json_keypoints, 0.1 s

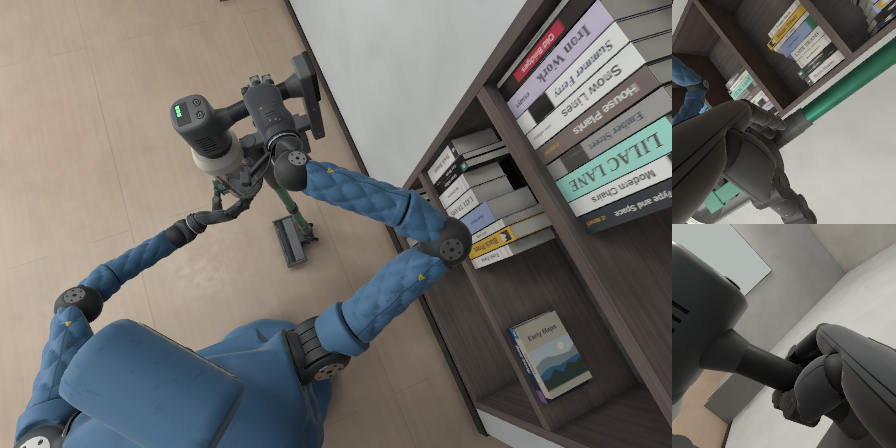R 618 -301 1160, 70 -9 -71, 72 9 69, 2, tips 16 34 121, 24 53 123, 6 53 121, -13 53 119. L 621 -177 783, 73 -65 19, 68 71 -19, 96, tips 17 13 122, 29 -106 123, 6 -107 125, -18 -108 120. Camera 150 -235 1776, 25 -19 -95, -37 -93 8
{"right": {"points": [534.8, -290.3, 1245.6, 610.4, -301.6, 1152.4, 626.3, -299.6, 1167.7], "thumb": [15.7, 34.4, 120.7], "index": [24.1, 53.5, 122.6], "middle": [5.6, 52.6, 120.7], "ring": [-13.2, 53.3, 118.9]}, "left": {"points": [533.1, -98.7, 760.9, 660.5, -136.1, 772.0, 581.7, -218.2, 794.3], "thumb": [16.9, 12.7, 121.9], "index": [29.1, -106.0, 123.5], "middle": [5.6, -106.9, 124.6], "ring": [-18.1, -108.3, 120.5]}}

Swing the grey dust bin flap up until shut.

{"right": {"points": [533.8, -289.3, 1247.4, 609.6, -300.6, 1154.5, 624.1, -298.7, 1168.2], "thumb": [20.6, 57.4, 111.5], "index": [23.2, 37.0, 115.1], "middle": [5.6, 52.5, 120.7], "ring": [-13.3, 53.0, 118.8]}, "left": {"points": [528.6, -95.0, 754.5, 656.3, -131.9, 764.3, 578.0, -214.4, 787.2], "thumb": [16.8, 12.6, 122.0], "ring": [-18.1, -109.1, 120.8]}}
